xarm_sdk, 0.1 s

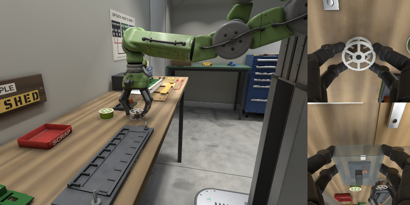R 567 -118 76, 1 34 -94, -100 3 0, 67, tips 18 -42 146, 18 41 146, -18 41 146, -18 -42 146. L 479 142 29, 0 0 -100, 100 -3 0, 42, tips 19 29 146, 18 -29 146, -18 -26 146, -18 26 146. Base. Camera 265 746 267, 22 -93 -31, -97 -23 -1
right.set_servo_cartesian([566.8, -118.1, 76.1, -179.9, 20.2, -91.8])
right.set_gripper_position(450)
right.move_thumb(18.4, -41.8, 146.4)
right.move_index(18.4, 40.9, 146.3)
right.move_middle(-18.4, 40.9, 146.3)
right.move_ring(-18.4, -41.8, 146.5)
left.set_servo_cartesian([478.9, 141.9, 29.1, 179.8, -0.2, 88.1])
left.set_gripper_position(283)
left.move_thumb(18.8, 28.8, 146.2)
left.move_index(18.4, -29.2, 146.0)
left.move_middle(-18.4, -25.7, 145.7)
left.move_ring(-18.4, 25.5, 145.6)
base.move(0.0, 0.0, 0.0)

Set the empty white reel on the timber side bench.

right.set_servo_cartesian([566.8, -118.1, 76.3, -179.9, 20.2, -91.8])
right.set_gripper_position(349)
right.move_thumb(18.4, -2.4, 133.9)
right.move_index(18.4, -14.7, 122.6)
right.move_middle(-18.4, -14.6, 122.6)
right.move_ring(-18.4, 15.9, 120.9)
left.set_servo_cartesian([479.1, 142.0, 27.5, 179.8, -0.2, 88.1])
left.set_gripper_position(285)
left.move_thumb(18.8, 29.8, 146.2)
left.move_index(18.4, -30.2, 146.0)
left.move_middle(-18.4, -26.7, 145.7)
left.move_ring(-18.4, 26.5, 145.6)
